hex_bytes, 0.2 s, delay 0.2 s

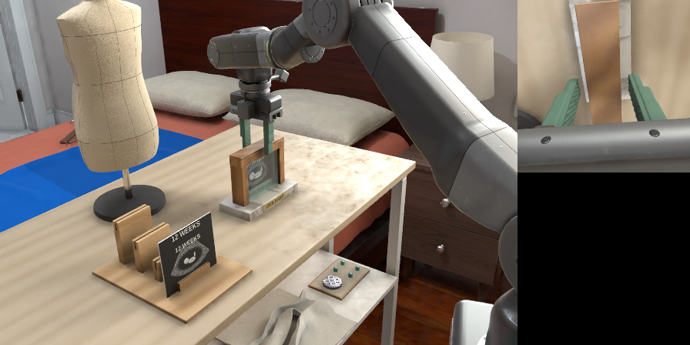R -22 455 1138, 0 100 0, 78 1 -62, 52. Camera 1374, -2 42 91, 100 4 0

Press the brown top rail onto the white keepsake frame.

8017FF762800800800868
